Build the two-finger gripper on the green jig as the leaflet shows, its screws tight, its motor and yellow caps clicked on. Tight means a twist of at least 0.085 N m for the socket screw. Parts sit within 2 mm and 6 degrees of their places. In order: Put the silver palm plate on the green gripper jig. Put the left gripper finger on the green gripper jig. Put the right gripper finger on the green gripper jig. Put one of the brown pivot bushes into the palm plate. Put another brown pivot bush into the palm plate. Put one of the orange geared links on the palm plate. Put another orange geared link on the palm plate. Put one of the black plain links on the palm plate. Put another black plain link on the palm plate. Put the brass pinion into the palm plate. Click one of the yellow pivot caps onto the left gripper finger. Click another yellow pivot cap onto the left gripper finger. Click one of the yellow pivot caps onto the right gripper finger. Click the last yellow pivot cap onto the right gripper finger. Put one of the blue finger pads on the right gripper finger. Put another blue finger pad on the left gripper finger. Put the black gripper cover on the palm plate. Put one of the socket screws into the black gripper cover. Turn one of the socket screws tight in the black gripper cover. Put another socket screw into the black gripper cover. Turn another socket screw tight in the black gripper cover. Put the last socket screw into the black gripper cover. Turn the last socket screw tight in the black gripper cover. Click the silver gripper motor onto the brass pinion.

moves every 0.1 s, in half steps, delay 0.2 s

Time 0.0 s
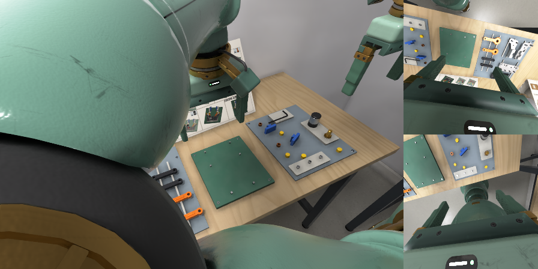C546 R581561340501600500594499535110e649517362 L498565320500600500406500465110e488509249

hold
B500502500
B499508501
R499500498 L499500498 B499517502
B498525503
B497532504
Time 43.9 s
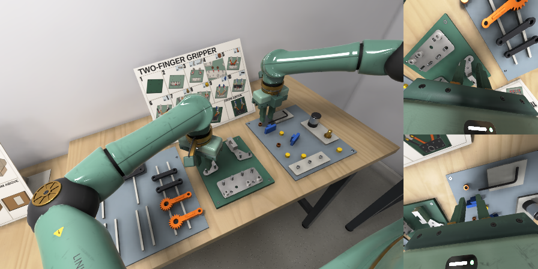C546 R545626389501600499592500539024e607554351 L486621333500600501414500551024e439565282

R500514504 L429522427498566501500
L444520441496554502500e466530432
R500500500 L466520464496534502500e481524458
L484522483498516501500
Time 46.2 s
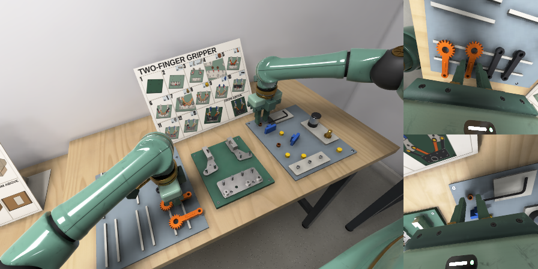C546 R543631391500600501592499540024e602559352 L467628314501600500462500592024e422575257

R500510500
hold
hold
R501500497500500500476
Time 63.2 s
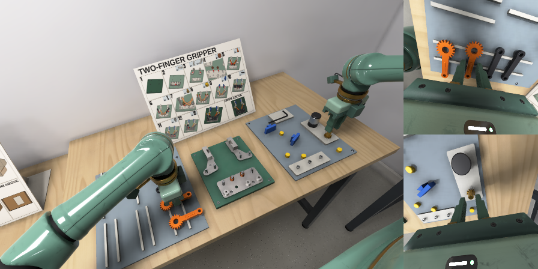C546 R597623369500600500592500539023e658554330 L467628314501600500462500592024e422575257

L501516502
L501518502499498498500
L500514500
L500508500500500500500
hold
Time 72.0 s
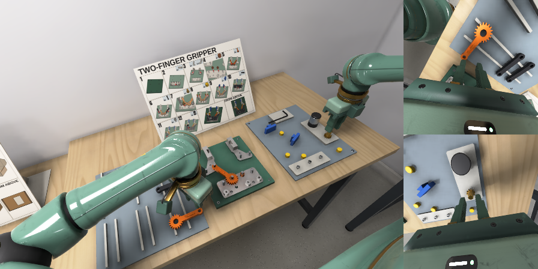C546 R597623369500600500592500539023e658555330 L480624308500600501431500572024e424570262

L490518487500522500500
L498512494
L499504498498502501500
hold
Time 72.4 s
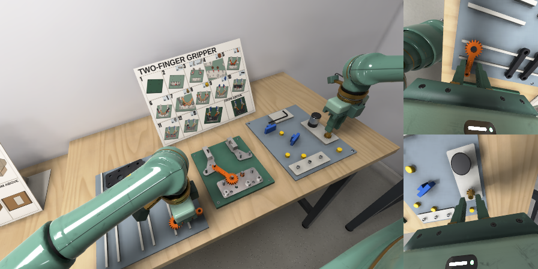C546 R597623369500600500592500539023e658554330 L475628302501600500460500592024e421575253

hold
hold
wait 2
L502510499502500499500
L501518497
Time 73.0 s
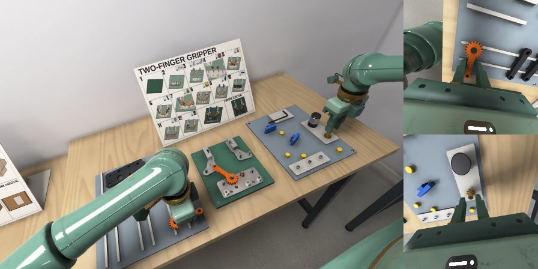C546 R597623369500600500592500539023e658554330 L475628302501600500461501592024e421575254

L499518498
L500516500
hold
hold
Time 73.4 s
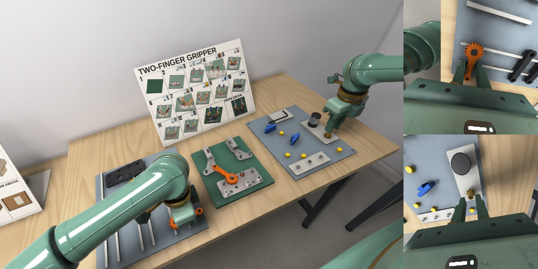C546 R597623369500600500592500539023e658554330 L475631302501600500461500592024e421577253

hold
L499500498502500499476
hold
hold
hold
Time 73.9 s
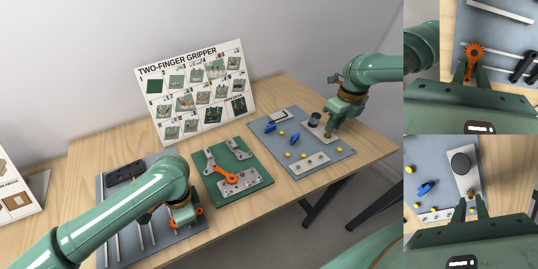C546 R597623369500600500592500539023e658554330 L475632302501600501461500592018e421578252

L502494499
L502484499
L500480500
L500482500
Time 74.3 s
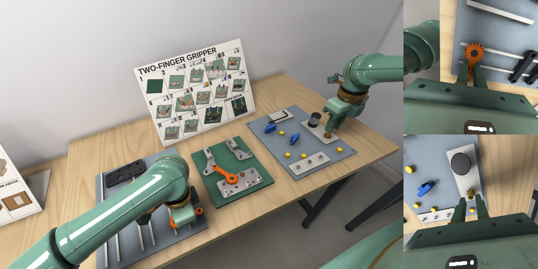C546 R597623369500600500592500539023e658554330 L475632302501600501461500592013e421578252

L499486498
hold
hold
hold
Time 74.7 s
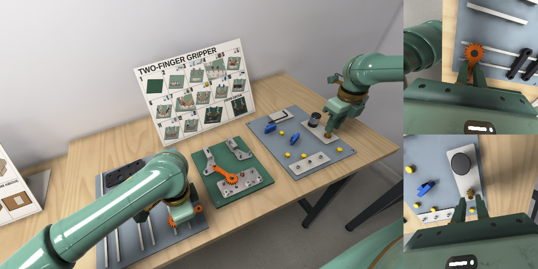C546 R597623369500600500592500539023e658554330 L475628302501600501461500592013e421576253

L509490505500494500500
L519482514500488500500
L537482533498472501500
L558486552500456500500
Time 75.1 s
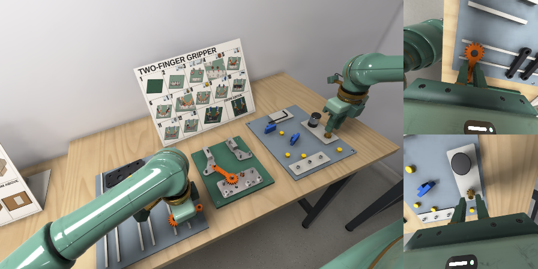C546 R597623369500600500592500539023e658554330 L476627302501600501459500591013e421575253

L575486569500446500500
L585486576502438499500
L588484579502434499500e575476595
L589484581502432499500e583476587
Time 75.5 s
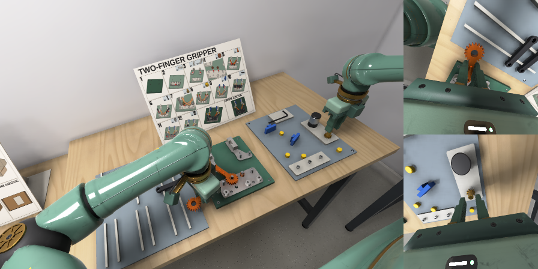C546 R597623369500600500592500539023e658554330 L489624314501600500431500572013e429571269

L589484581502432499500e588474579
L585488576502436499500
L574500565502446499500
L555512551504458498500
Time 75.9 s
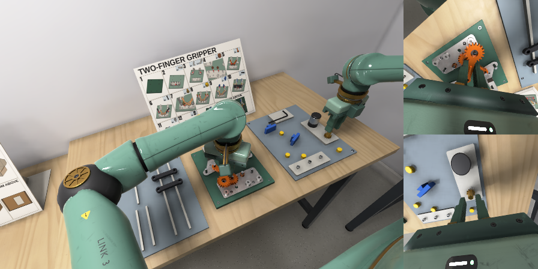C546 R597623369500600500592500539023e658554330 L508621331500600500405500530013e446565288

L531520528504476498500
L511522511502490499500
L503514501
hold
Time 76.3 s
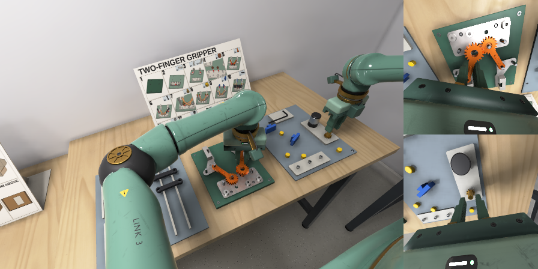C546 R597623369500600500592500539023e658554330 L518624340500600500400500505013e460564297

hold
L499500498
hold
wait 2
L500506500499500498500
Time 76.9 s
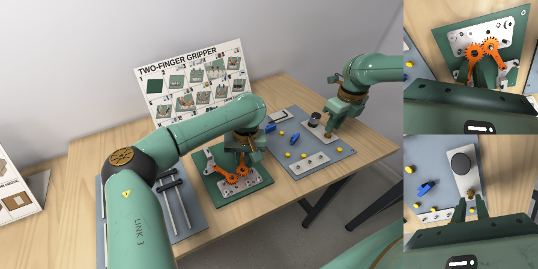C546 R597623369500600500592500539023e658554330 L518626340500600500400500505013e461565297

L500512500
L500512500500496506500
L502508499502494514500
L502506499500496511500
L502506499
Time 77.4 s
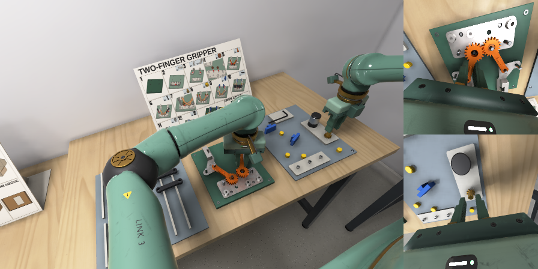C546 R597623369500600500592500539023e658554330 L518628340499600500400499503013e461566297

L497504499500502500500
L497502499500506500500
L497502499501508502500
L496502500501508502500
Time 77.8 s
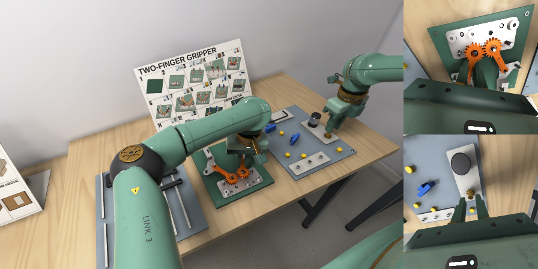C546 R597623369500600500592500539023e658554330 L519629340494600500400494502013e464566298

L496502500502506499500
L497502499500504496500
L497500499500502494500
L497502499500500494500
